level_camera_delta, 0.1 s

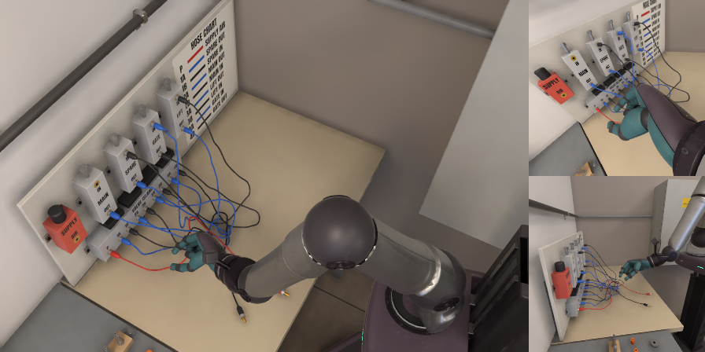R -198 1066 561, -83 56 -2, -3 -1 100, 12, tips 15 28 124, 15 66 125, 6 43 74, -10 40 66, -21 39 60. Base. Camera 1280, 0 80 59, 100 0 0

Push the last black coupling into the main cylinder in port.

R528510479500473497500t500500500i500501500m500500500r500500500l500500500 B500500500
